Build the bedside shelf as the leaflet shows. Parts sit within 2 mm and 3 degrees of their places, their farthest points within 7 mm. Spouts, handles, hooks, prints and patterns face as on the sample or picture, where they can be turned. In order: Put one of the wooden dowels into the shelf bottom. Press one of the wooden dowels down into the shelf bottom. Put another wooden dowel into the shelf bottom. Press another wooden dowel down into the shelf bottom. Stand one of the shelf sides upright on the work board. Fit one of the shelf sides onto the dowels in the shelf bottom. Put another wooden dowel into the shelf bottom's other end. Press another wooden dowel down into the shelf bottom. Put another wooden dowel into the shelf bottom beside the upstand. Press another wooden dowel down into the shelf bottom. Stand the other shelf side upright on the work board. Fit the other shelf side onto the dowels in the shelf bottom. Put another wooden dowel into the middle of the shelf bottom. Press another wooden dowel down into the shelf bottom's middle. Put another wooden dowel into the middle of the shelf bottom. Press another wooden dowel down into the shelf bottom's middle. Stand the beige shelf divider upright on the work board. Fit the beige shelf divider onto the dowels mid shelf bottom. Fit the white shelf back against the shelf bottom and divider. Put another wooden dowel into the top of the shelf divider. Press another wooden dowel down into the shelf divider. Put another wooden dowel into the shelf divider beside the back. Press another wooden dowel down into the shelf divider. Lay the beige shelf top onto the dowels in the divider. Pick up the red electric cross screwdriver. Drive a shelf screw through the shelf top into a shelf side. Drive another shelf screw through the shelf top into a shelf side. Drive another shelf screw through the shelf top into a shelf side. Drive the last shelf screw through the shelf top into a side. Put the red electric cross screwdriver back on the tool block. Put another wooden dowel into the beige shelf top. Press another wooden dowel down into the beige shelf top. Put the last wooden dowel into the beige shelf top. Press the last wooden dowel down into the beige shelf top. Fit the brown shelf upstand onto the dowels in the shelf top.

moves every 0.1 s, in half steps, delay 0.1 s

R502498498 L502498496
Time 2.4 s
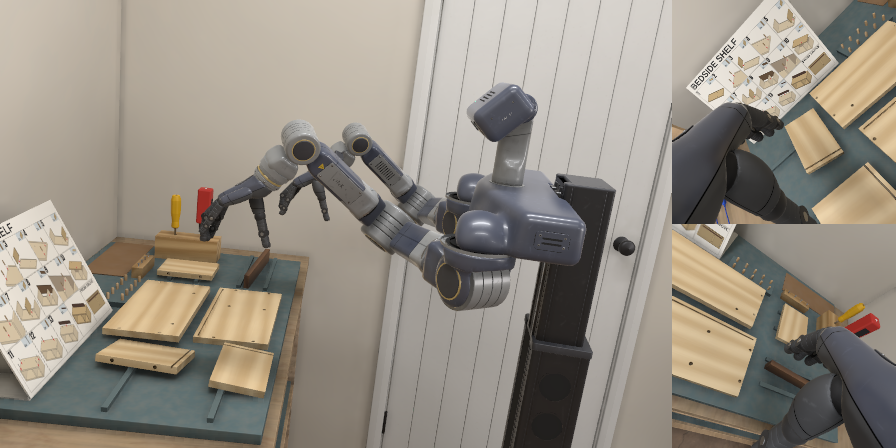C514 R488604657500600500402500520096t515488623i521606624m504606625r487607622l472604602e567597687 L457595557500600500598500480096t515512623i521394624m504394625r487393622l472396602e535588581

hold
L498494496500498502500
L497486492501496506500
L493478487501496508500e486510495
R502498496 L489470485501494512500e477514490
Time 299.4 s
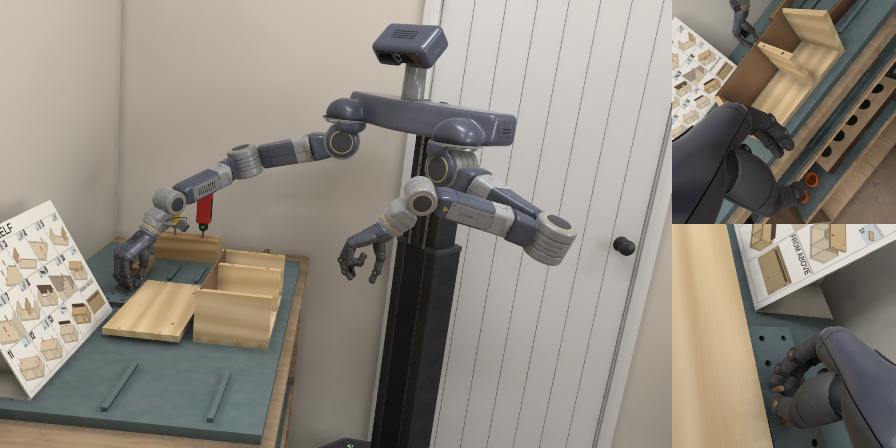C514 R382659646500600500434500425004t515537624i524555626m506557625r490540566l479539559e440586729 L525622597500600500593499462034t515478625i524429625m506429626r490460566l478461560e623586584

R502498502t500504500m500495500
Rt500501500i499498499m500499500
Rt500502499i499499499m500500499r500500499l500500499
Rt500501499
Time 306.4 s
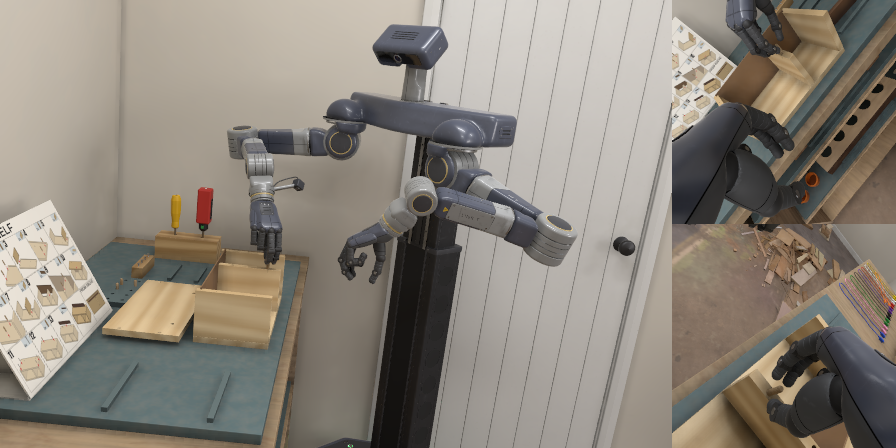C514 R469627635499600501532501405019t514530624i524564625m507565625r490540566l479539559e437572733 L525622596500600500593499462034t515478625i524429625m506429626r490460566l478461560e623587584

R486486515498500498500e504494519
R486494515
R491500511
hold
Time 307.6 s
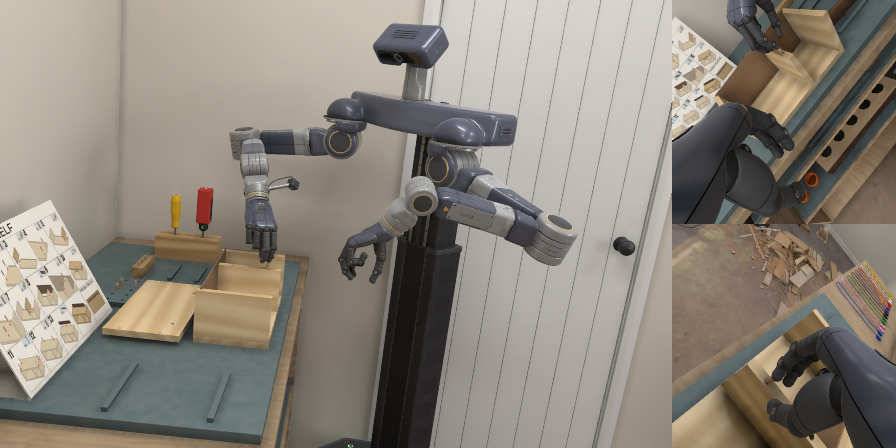C514 R466629637500600499532499405018t514530624i523562624m507565625r490540566l479539559e439574737 L525621597500600499593499462034t515478625i524429625m506429626r490460566l478461560e623586584

R499524506i501504502
R499522506i501505502
Ri501506502
R499520508i501507503
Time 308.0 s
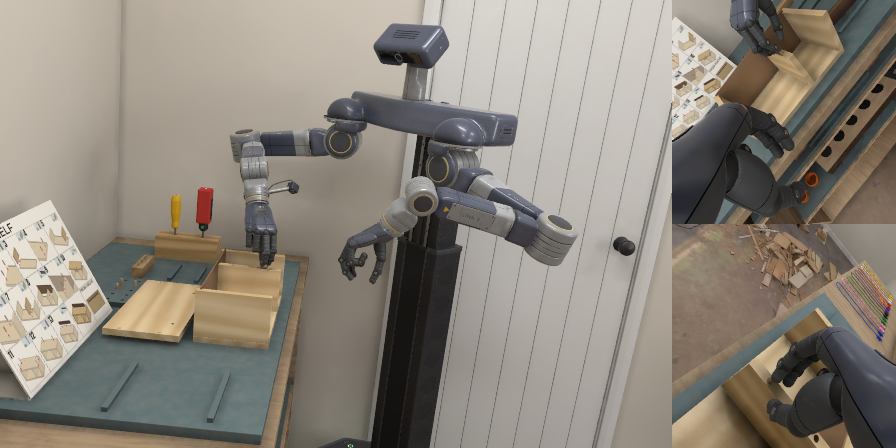C514 R466631636500600498532498405017t514530624i523560624m507565625r490540566l479539559e439575737 L525622596500600500593500462034t515478625i524429625m506429626r490460566l478461560e623586584

R499522508i501508503
R499524508i501509503
Ri502510503
Ri502511503
Ri502512504
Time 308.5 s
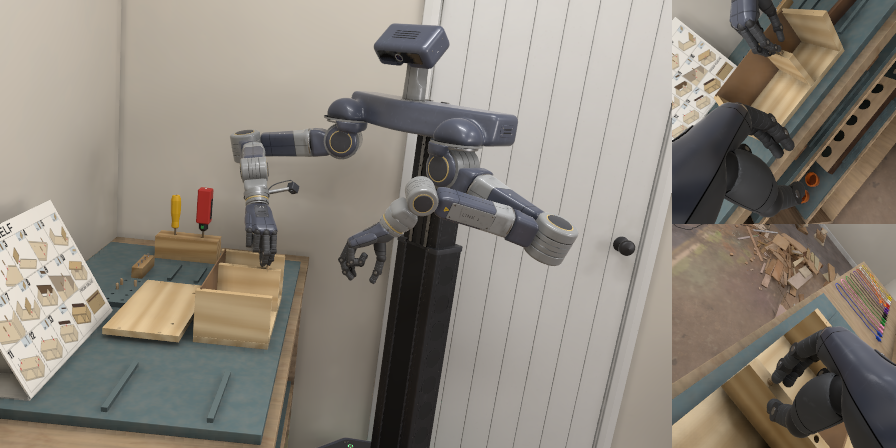C514 R466631636501600497532497405017t514530624i523560624m507565625r490540566l479539559e439576737 L525622597500600500593500462034t515478625i524429625m506429626r490460566l478461560e623586584

Ri502513504
Ri502514504
Ri502515504
Ri502516503
R500506502502500500500
R500514504504500502500i503517503
R500514504504500502500i502512502
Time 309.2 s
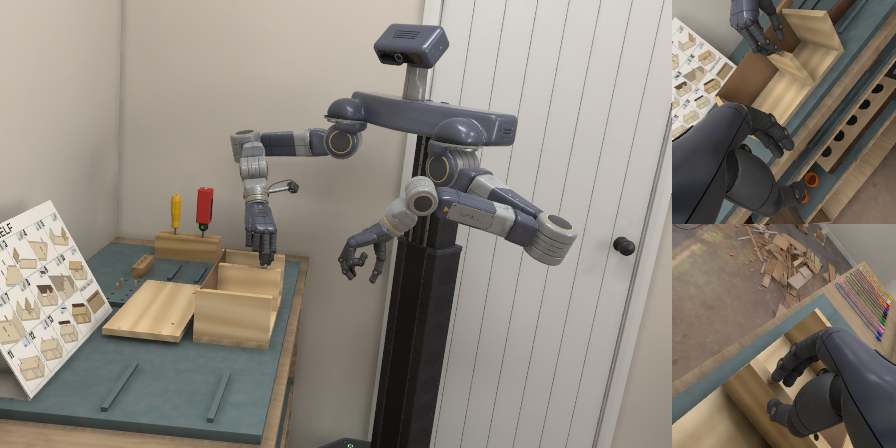C514 R466630637501600498532497405019t514530624i523564625m507565625r490540566l479539559e439576738 L525622597500600499593499462034t515478625i524429625m506429626r490460566l478461560e623586584

R500490504i499493499
R489474507502504502500i498489498
R471472507502510500500i499490498
R447478509500518500500e502484516
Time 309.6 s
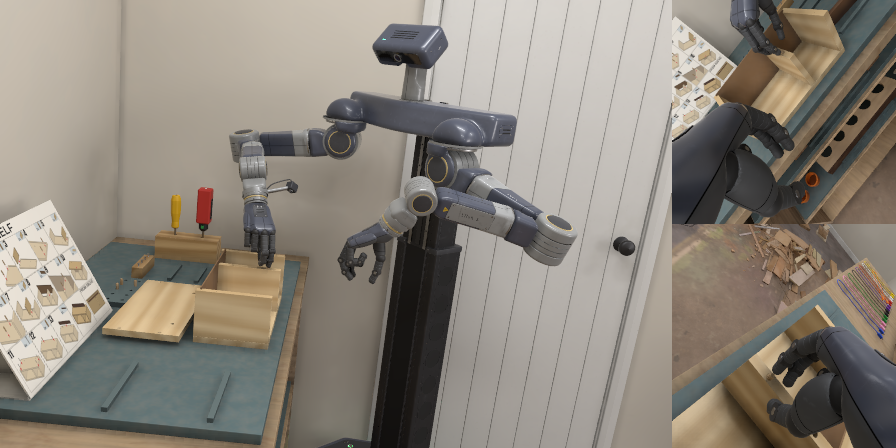C514 R464630637500600500531500405022t514530624i524569627m507564625r490540566l479539559e439575737 L525621596500600500593499462034t515478625i524429625m506429626r490460566l478461560e623586584

R421486510500526500500e504484521
R404492512500532500500e506490523
R398498514502534500500e504496517
R394500513502534500500e503496512
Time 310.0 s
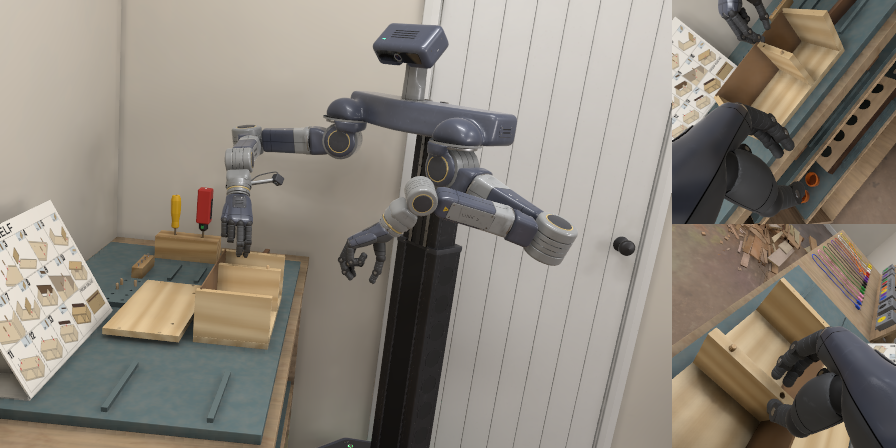C514 R449626639500600500513500401020t514530624i524565625m507564625r490540566l479539559e440572742 L525621596500600500593499462034t515478625i524429625m506429626r490460566l478461560e623586584

R394498513500534500500e501496506
R394498513500534500500e500494502
R394500513502534502500
R396502514502534502500
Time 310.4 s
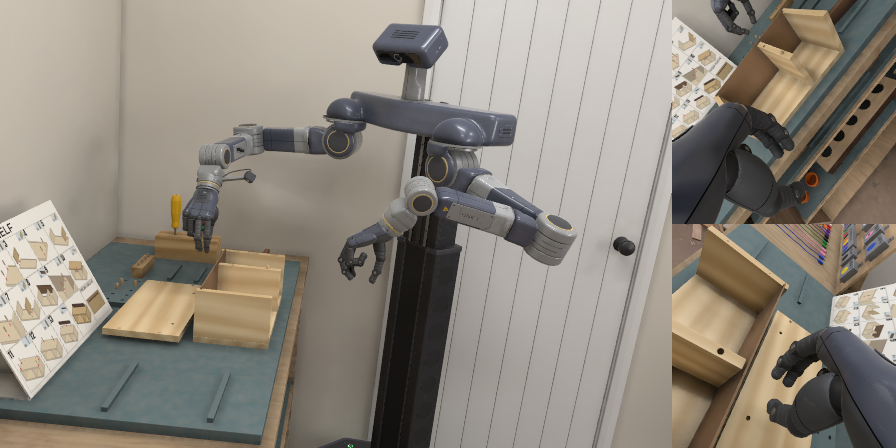C514 R425626641501600501487501401020t514530624i524565625m507564625r490540566l479539559e440571743 L525621597500600500593499462034t515478625i524429625m506429626r490460566l478461560e623586584

R398506514500534500500
R404518512500532500500e492504475
R408534511502530502500e493506471
R414548511502530502500e495518469
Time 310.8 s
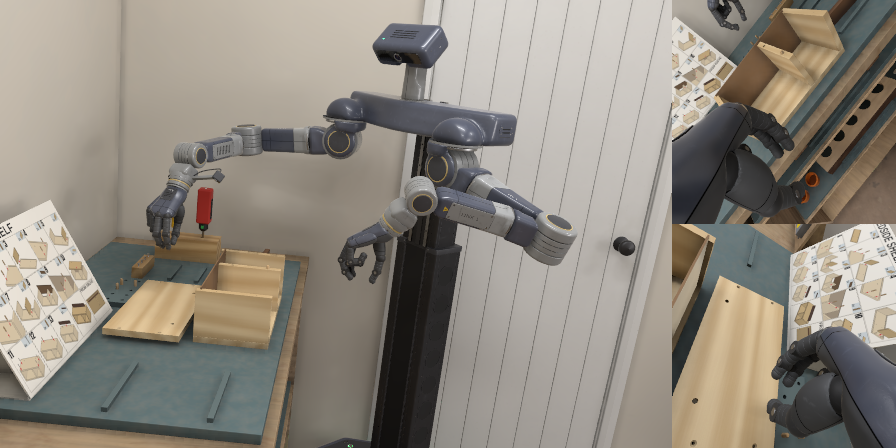C514 R402628644502600502463502407020t514530624i524565625m507564625r490540566l479539559e439571740 L525621597500600499593499462034t515478625i524429625m506429626r490460566l478461560e623586584

R418562512500528502500e496530463
R425568511500526502500e496532457
R429570509500524502500e499534452
R439564508500520500500
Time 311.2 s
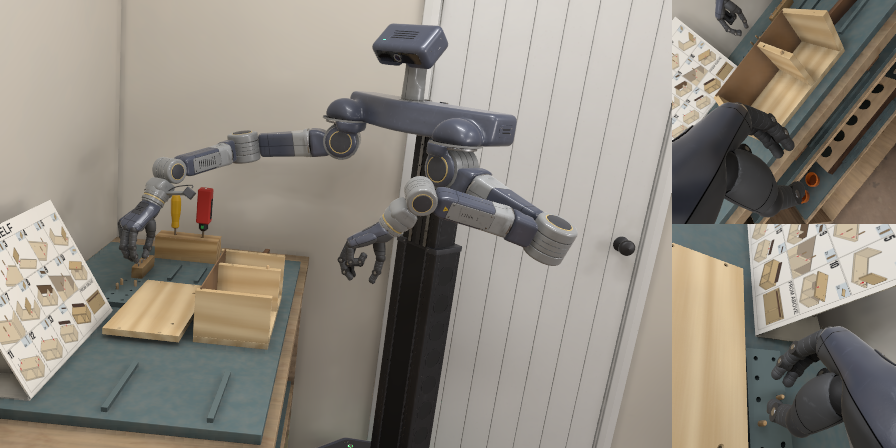C514 R384641646502600502444503417020t514530624i524565625m507564625r490540566l479539559e438576732 L525621597500600500593499462034t515478625i524429625m506429626r490460566l478461560e623586584

R453556505500516500500
R472542503500510502500
R488524503
R498510502
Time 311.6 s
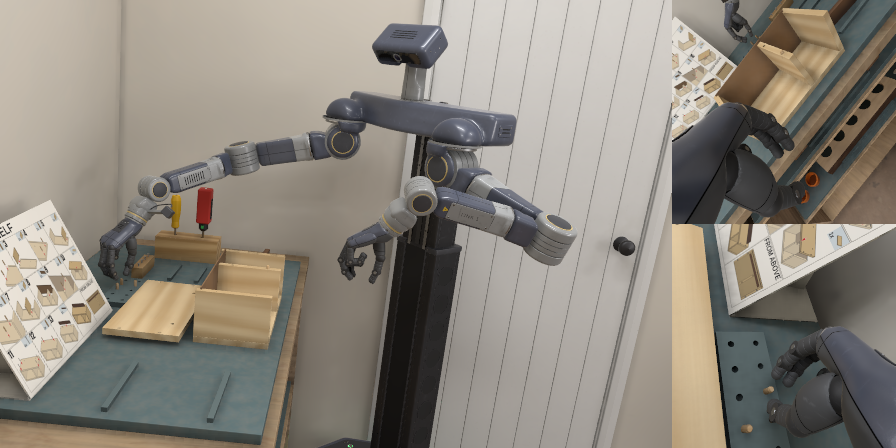C514 R373653647503600502434503425020t514530624i524565625m507564625r490540566l479539559e439583723 L525622596500600500593499462034t515478625i524429625m506429626r490460566l478461560e623586584

hold
hold
hold
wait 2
R502498500500502500500
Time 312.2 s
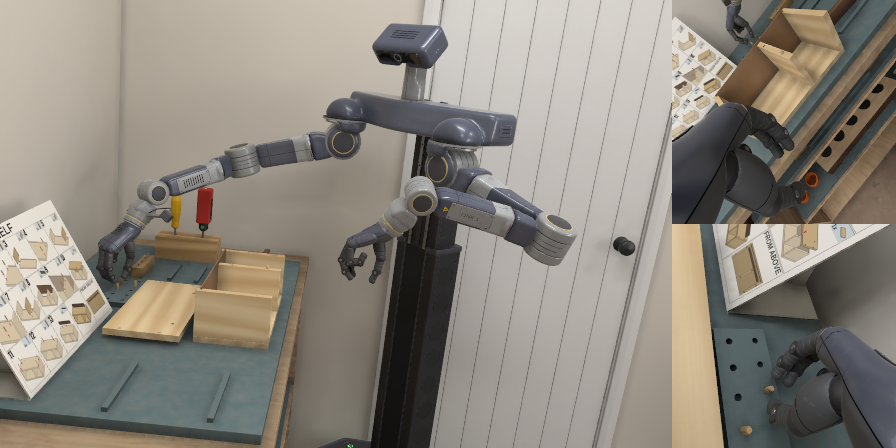C514 R372655647502600502434502425020t514530624i524565625m507564625r490540566l479539559e439584722 L525621597500600500593499462034t515478625i524429625m506429626r490460566l478461560e623586584

hold
hold
hold
R504510500500498502500t501503500i500495500m500495500
